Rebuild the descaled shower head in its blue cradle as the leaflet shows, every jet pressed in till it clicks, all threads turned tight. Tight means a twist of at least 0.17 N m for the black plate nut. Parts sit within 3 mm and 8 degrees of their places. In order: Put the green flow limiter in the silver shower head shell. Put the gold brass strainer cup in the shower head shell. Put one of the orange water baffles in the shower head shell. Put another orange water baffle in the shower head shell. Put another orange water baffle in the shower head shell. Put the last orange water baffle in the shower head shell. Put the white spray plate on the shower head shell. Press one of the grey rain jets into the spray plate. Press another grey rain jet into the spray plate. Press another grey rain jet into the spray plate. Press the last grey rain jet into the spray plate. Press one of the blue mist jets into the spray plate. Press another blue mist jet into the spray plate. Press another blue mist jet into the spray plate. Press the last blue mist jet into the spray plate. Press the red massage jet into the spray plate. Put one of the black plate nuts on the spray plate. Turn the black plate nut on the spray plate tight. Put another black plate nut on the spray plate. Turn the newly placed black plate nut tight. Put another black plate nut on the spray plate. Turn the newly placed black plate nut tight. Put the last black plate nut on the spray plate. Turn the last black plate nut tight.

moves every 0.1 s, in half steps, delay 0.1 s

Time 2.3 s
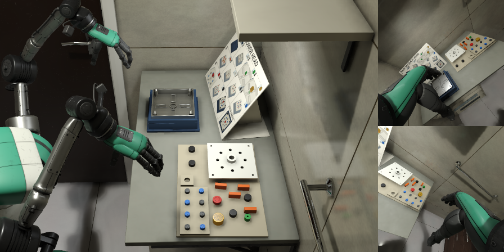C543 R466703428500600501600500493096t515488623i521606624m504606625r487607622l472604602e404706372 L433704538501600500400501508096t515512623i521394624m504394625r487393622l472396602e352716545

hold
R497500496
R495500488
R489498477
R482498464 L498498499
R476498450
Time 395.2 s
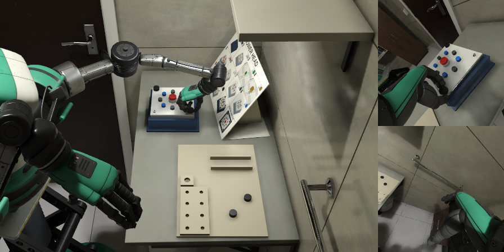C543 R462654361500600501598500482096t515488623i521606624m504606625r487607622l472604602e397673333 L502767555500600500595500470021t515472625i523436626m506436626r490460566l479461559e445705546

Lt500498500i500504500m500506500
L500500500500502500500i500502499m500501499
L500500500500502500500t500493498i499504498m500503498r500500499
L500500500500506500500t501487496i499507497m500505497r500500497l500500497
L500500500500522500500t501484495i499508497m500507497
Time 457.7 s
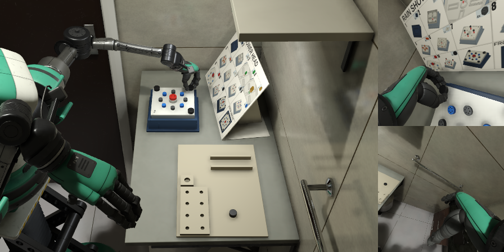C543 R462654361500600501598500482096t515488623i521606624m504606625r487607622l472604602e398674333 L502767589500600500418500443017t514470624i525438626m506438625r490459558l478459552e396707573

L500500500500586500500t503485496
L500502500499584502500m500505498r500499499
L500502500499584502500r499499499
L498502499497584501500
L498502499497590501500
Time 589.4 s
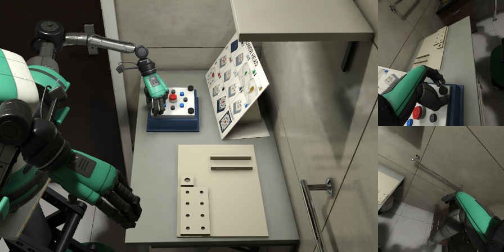C543 R462654361500600500598500482096t515488623i521606624m504606625r487607622l472604602e397673333 L467767554498600500429499570033t518477624i524429625m506429625r490460562l479461556e372698572

L500498496499438497500r500499503l500500502
L499498497499478497500t498500500r500500502
L500500500l500500502
hold
Lt500499500i500502500m500502500
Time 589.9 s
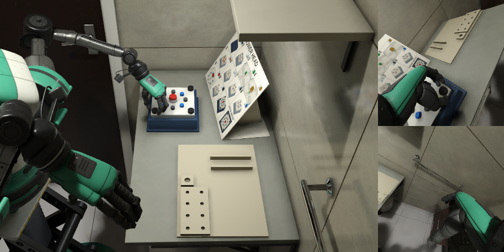C543 R462654361500600500598500482096t515488623i521606624m504606625r487607622l472604602e397673333 L467767554500600500412500548033t515477624i524429625m506429625r490460566l478461559e367693570

L500502500t500497500i500504500m500504500
L500506500i500504500
L502504501500502500500t500497500i500504500m500504500
L502502501500504500500t500497500i500504500m500504500
Li500504500m500504500
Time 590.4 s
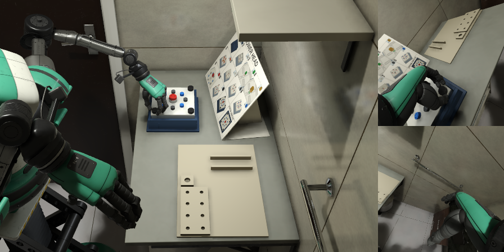C543 R462654361500600501598500482096t515488623i521606624m504606625r487607622l472604602e397673333 L467768554500600500413500550024t516473624i524435625m506435625r490460566l478461559e368694570

L498500499500502500500t499497500i500504500m500504500
L498498499500502500500t499502500i500504500m500504500
L500498500500504500500i500504500m500499500
L500500500i500505500
L500500500500502500500i499501500m500501500
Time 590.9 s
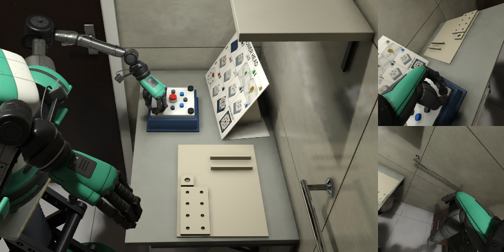C543 R462654361500600501598500482096t515488623i521606624m504606625r487607622l472604602e397673333 L467768554500600500414500552021t515474624i524440626m506436625r490460566l478461559e368694570

L500500500500502500500t501493499i499503499m500505499r500500499
L500500500500508500500t501488498i499504498m500507498r500500497l501499497
L499500502500532500500
L499498502500558500500t501488497i499505498m500506497r500500497
L500498500500572500500t500487496i498507497m500507497r500500497l501499498
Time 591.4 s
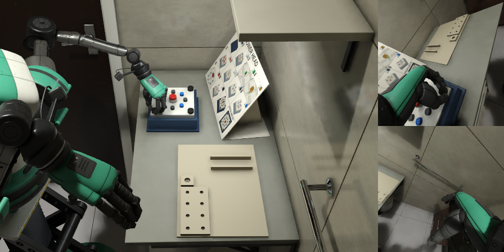C543 R462654361500600501598500482096t515488623i521606624m504606625r487607622l472604602e397673333 L467768554500600500428500570017t517471624i524440625m506438625r490460563l479460556e372698572

L500498500499574502500t498486496i498508497l501500498
L500498500499574502500t496485495m500507497r500500497l500500498
L500498500500574500500t495483495i499509497m500508497l500500498
L500496500500574500500t494481493i499511496r500499497l500500498
L502496501500570500500t493480493m499508497l500499498
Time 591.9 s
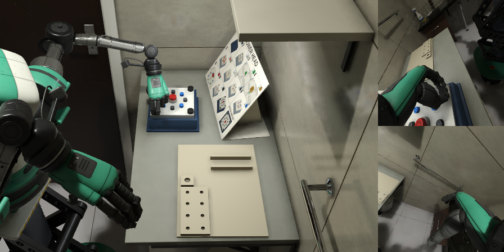C543 R462654361500600500598500482096t515488623i521606624m504606625r487607622l472604602e397673333 L467768554500600500488500599015t522470624i524441625m506440625r490460559l479460553e387703574

L502498501500544500500i498511496m500509496r500499498l500499498
L502498501500518500500t489482493r500499498
Lt487483493l500499499
hold
Lt494488496i498508497m500506497r500499500
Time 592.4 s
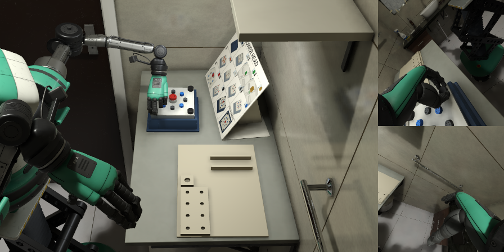C543 R462654361500600500598500482096t515488623i521606624m504606625r487607622l472604602e397673333 L467768554500600500508500600013t524468623i524441625m506440624r490458556l478458551e392704573

L502498501502498501500t496495499i499502499m500502499
Lt500501500i500499500m500499500r500501500l500501500
L500498500500498500500t499501500i500499500m500498500r500501500
L500496500500496500500t499502500i500499500m500498500
L500496500500490500500t498502500i500499500m500498500
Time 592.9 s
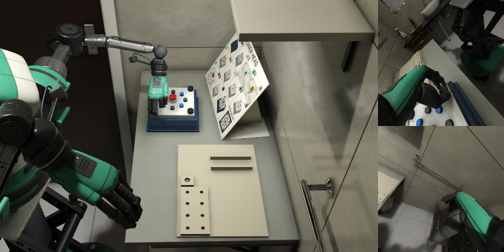C543 R462654361500600500598500482096t515488623i521606624m504606625r487607622l472604602e397673333 L467768554500600500506500600017t525470623i524438625m506438625r490459556l478459551e392703574

L500494500500484500500t497506500i500493500m500493500r500500502l501500501
L498486499500488500500t493513501i500485500m500487501r500501504l501501503e486506501
L498476499t493517501i500482500m501483501r499499505
L500460500500498500500t494515501i499484500m501485500r500501506l500501506
L501448503500494500500t496508500
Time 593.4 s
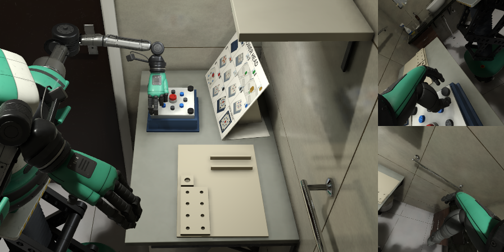C543 R462654361500600500598500482096t515488623i521606624m504606625r487607622l472604602e397673333 L467762554500600500498500600053t518488624i524419625m506420625r490459562l479460555e389704574

L503448506500484500500r500501503
L503456511500474500500i500499500r500500502l500500502
L505466512500468500500
L505472512500468500500
L505476512500468500500r500500501l501500501
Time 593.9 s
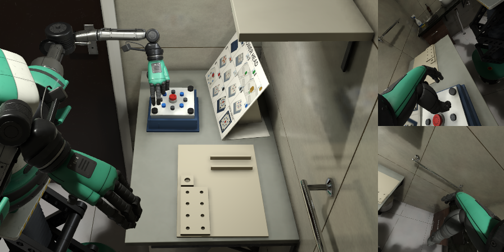C543 R462654361500600500598500482096t515488623i521606624m504606625r487607622l472604602e397673333 L468751556500600500475500597060t515491624i524416625m506416625r490460565l478461559e383703574

L507478513500468500500
L507480513500468500500
L504482514500466500500
L504482514498466499500
L505484512498468499500
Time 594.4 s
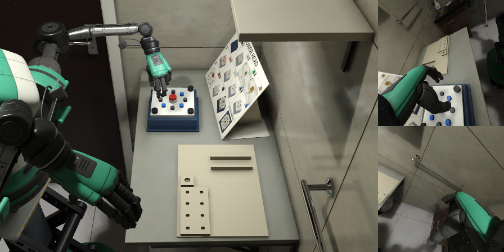C543 R462654361500600500598500482096t515488623i521606624m504606625r487607622l472604602e397673333 L469746560500600499447501585060t515491624i524416625m507416625r490460566l479461560e377701573

L505484512500468500500
L505484512501468498500
L505484512501468498500
L505484512500468500500
L504484514500468500500
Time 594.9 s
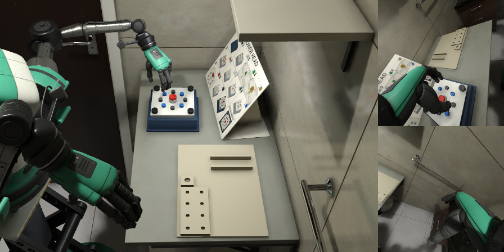C543 R462654361500600500598500482096t515488623i521606624m504606625r487607622l472604602e397673333 L471742563500600499424501565060t515491624i524416625m507416625r490460566l479461560e372699572

L504486514501468498500
L505486512501468498500
L505484512500468500500
L505486512500468500500
L505488512501466498500e487494495
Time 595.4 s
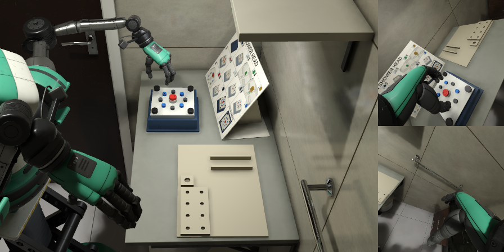C543 R462654361500600500598500482096t515488623i521606624m504606625r487607622l472604602e397673333 L472738567501600499408501540060t515491624i524416625m507416625r490460566l479461560e368696571

L505490512501468498500
L504488514501468498500
L505490512500468500500
L505492512500468500500
L505498512500468500500
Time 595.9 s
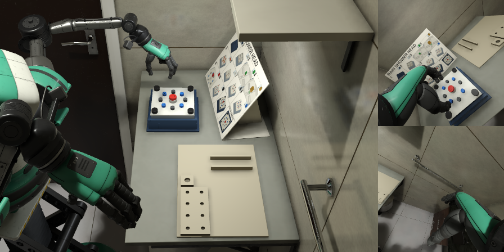C543 R462654361500600500598500482096t515488623i521606624m504606625r487607622l472604602e397673334 L473736570502600500401502511060t515491624i524416625m507416625r490460566l479461560e365693569

L503506511501472498500
L503510506501482498500
L501514503
L500510500500498500500
hold
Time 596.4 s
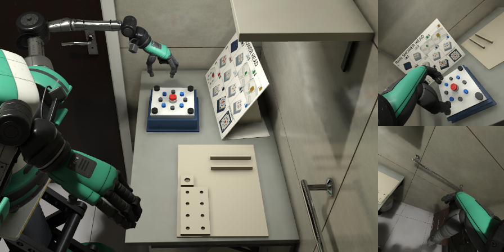C543 R462654361500600500598500482096t515488623i521606624m504606625r487607622l472604602e397673334 L474738571502600500400502497060t515491624i524416625m507416625r490460566l479461560e365691569

hold
hold
hold
hold
hold
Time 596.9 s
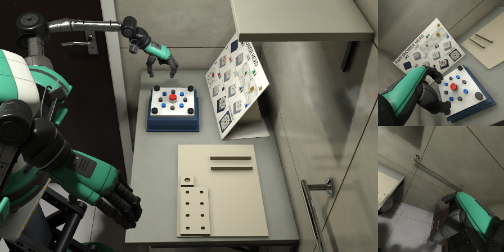C543 R462654361500600501598500482096t515488623i521606624m504606625r487607622l472604602e397673334 L474738571502600500400502496060t515491624i524416625m507416625r490460566l479461560e365691569

hold
hold
hold
hold
hold
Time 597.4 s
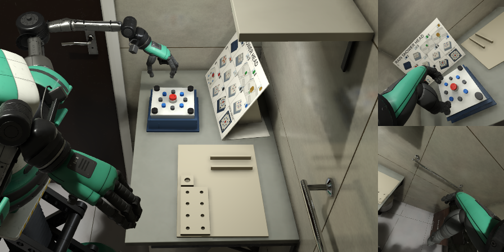C543 R462654361500600500598500482096t515488623i521606624m504606625r487607622l472604602e397673334 L474738571502600500400502497060t515491624i524416625m507416625r490460566l479461560e365691569

done
